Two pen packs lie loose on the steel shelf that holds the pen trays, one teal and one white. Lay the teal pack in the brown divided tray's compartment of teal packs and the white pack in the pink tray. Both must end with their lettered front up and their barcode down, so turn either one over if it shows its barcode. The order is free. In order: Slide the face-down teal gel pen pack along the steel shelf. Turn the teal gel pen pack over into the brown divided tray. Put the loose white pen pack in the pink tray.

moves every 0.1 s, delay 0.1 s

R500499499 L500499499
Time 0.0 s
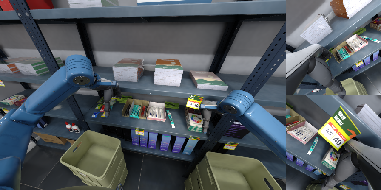C534 R594620361500600501515499599136t521485675i530648677m506649678r482650673l460647646e663610260 L456590358500600499484499401136t521516675i530351677m506351678r482350673l460353646e356587318

Lm500502500
Li497500500m500528498r500515502l500503502
Li494500500m500562479r500559491l502532509
Li493500499m502576446r502583458l508576494
Li495500499m503553440r504569425l510585454
Lm502522459r503531440l506550435
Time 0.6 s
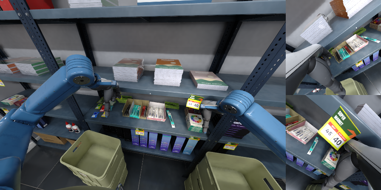C534 R594620361500600501515499599136t521485675i530648677m506649678r482650673l460647646e663610260 L456589358500600499484499401104t521516675i523352676m507428638r484428645l466415649e356587318

Lm501505484l502513450
Lm501501491l500500482
Lm500500493r500500497l501500494
Lr500500497
Lr500500497
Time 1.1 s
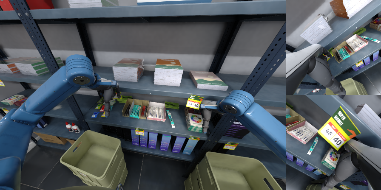C534 R594620361500600501515499599136t521485675i530648677m506649678r482650673l460647646e663610260 L456590358500600499484499401099t521516675i522352676m509438606r486444598l470445587e356587318

Lr500500497l500499499
R499501494 L505500497501501500500t500497501i500511502r500499497e503498503
R499505485 L514502496501502501500t500493501i500514502e506493509
R500511471 L529506493503504502500t500491501i500515501e513486518
R501517456 L545510491504506503500t500490500i500511500e525479529
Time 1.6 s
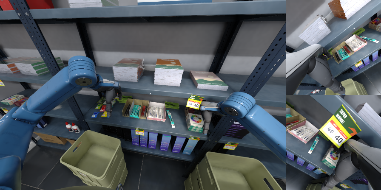C534 R594623356501600501515499599136t521485675i530649677m506649678r482650673l460647646e665610255 L461591357498600501481500402085t522509677i522366678m508438605r486443594l470444585e359584321

R505519450 L553516491505507504500t500490500i500510500e529477533
R514517452 L551521494506508504500t500490500i500510500e528477529
R521514459 L544526498506508503500t500490500i500511500e522483521
R523510468 L534528501505508503500t500489500i500511500e521498516
R522506475 L527527504505508502500t500489500i500510500e518510510
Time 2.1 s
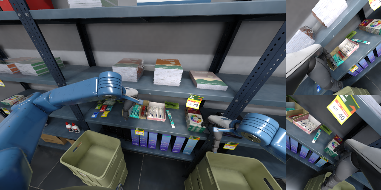C534 R601631336501600501515498599136t521484675i530648677m506649678r482650673l460647646e675596227 L483602357491599510469506405060t522492676i522384678m508438605r486443594l470444585e372575336

R521505480 L524529505505508502500t500489500i500510500
R517502485 L529533506506509503500t500489500i500510500
R511501489 L536541506507510504500t500489500i500511500
R506500494 L541545507508511505500t500490500i500510500
L541547508508511505500t499490500i499504500e531525509
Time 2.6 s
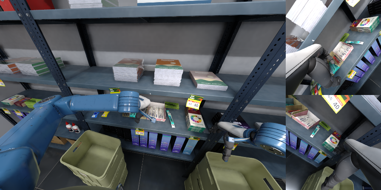C534 R609633329501600501515499599136t521484675i530649677m506649678r482650673l460647646e681573215 L500620361485597521453512412034t522475677i522400678m508439605r486443594l470444585e386585342

L541546508508512504500t499490500i499504500e530522507
L540545508508512504500t500498500i500504500l500500499e529523505
L542540508509513505500t502488498i502517497m500500497r500499497l501500497e531527504
L544534511510514506500t501499500i500501500m500499501r500499500l501500500e533523504
L548523516511517507500t500499500i499499500e535511507
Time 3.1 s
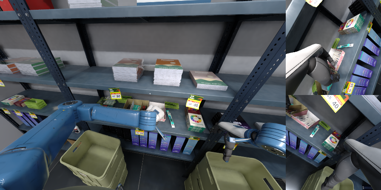C534 R609633329500600501515499599136t521484675i530649677m506649678r482650673l460647646e681572215 L518639367481592535437515424017t522463676i523411677m508439603r486443592l470444583e399594346

L551514521512519508500t499502501i498492501r500500501e535500510
L554506523513521508500e536491512
L554505523514521508500e536489511
L554504524514522508500t500499500e535486510
L553505524513522508500
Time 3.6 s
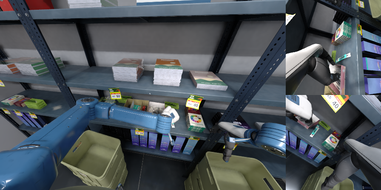C534 R609633329500600501515499599136t521484675i530649677m506649678r482650673l460647646e680573215 L547646381481577561411514456022t521464677i521404678m509438606r486443594l470444585e422591353

L552504524513521508500i500499500
L550504523512521508500
L540503518510517506500e525488504
L528501513507513504500
L514500506504508501500
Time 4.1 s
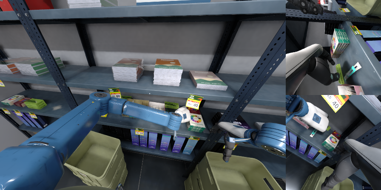C534 R609633329500600501515499599136t521484675i530649677m506649678r482650673l460647646e680573215 L569648392491562578401504485022t522464677i522403678m509438606r486443594l470444585e438584356

L504498503
hold
hold
Li501500500
Lm499501500
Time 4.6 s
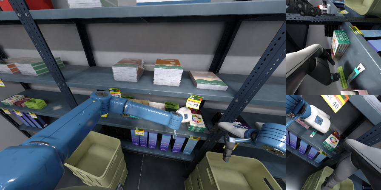C534 R609633329500600501515499599136t521484675i530649677m506649678r482650673l460647646e680573215 L571647393494561579401505489022t522464677i522403678m509438606r486443594l470444585e438584356

hold
R499498497 L498498499i499500500
hold
R498498498
hold
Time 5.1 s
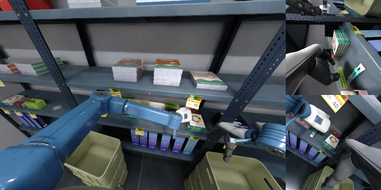C534 R609633328500600501515499599136t521484675i530649677m506649678r482650673l460647646e681572214 L571647393494561579401505489021t522464677i522404678m508438606r486443594l470444585e437584356

hold
hold
L495505501i500500501
L490512503i501500500
L482524506500501500500
L479530509500502500500m499500500
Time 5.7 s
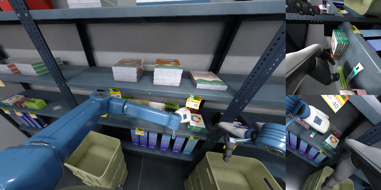C534 R608633329500600501515499599136t521484675i530649677m506649678r482650673l460647646e680572215 L569650394494562579401505489021t522464677i523404678m508439606r486443594l470444585e434587355

L480533509500502500500e483516495
L484528509e489514495
L491523505500501499500e495512496
L495518503
L499512502
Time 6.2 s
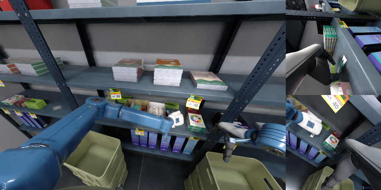C534 R609633329500600501515499599136t521484675i530649677m506649678r482650673l460647646e681572214 L562665398496562579401505491021t521464677i524404678m507439606r486443594l470444585e429594353

L499508502500500500500
hold
hold
hold
hold
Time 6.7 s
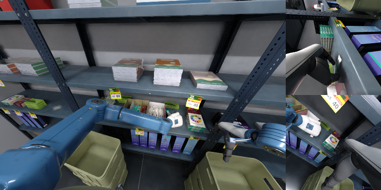C534 R609633329500600501515499599136t521484675i530649677m506649678r482650673l460647646e681572214 L562668399496562579401505491021t521464677i524404678m507439606r486443594l470444585e429595352

L499499499
L498500499t500497500i500501500
L497501500500501500500t500495500i500502500
L497501500i500502500
L498500500t500496500i500502500
Lt500496500i500503500
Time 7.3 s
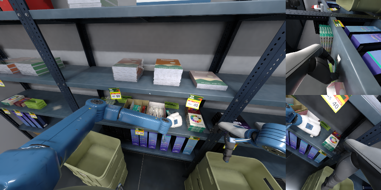C534 R609633329500600501515499599136t521484675i530649677m506649678r482650673l460647646e681572214 L561669399497562579400505492015t522459677i524405678m507439606r486443594l470444585e428596352

Lt500496500m499499500
Lt500496500i500503500
Lt499496500i500503500
Lt499496500
Lt499496500i500503500m499500500
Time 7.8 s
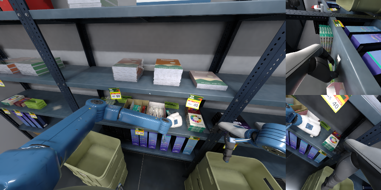C534 R609633329500600501515499599136t521484675i530649677m506649678r482650673l460647646e681572214 L561669399497562579400505492007t521452677i525409678m506438605r486443594l470444585e428596352

Lt500496500i501504500
Lt501500500i499500500
Lt501497499i499503499m501500499r500500499l500500499
Lt501495498i499505498m502500495r500500496l500500496
Li499505498l501500496
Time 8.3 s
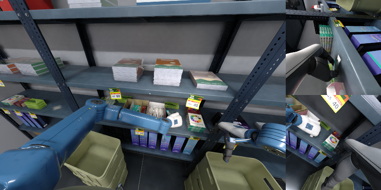C534 R609633329500600501515499599136t521484675i530649677m506649678r482650673l460647646e681572214 L561669399497562579400505492005t522450676i524410678m507438603r486443592l470444583e428596352

L499498499t500494498i499505498m501500495r500500496l501499496
L499495498i499505499m501500496r500500496l501499496
L500491495t500497499i499503499m501500496r500500496
L503488488i499503500m500499496r500499497l500499497
L506489480500501500500m501499498r499498498l500500499
